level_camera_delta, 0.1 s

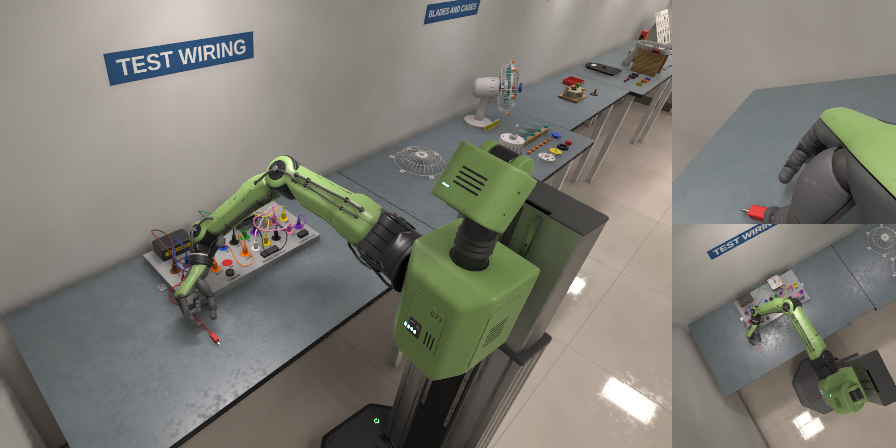R -255 907 757, 50 69 -53, -72 -1 -69, 14, tips 15 26 125, 15 68 125, 7 43 74, -10 40 66. Base. Camera 957, 5 61 79, 100 -9 0

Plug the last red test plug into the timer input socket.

R515520485500504499500t501500500i500500500m500500500r500500500 B500500500
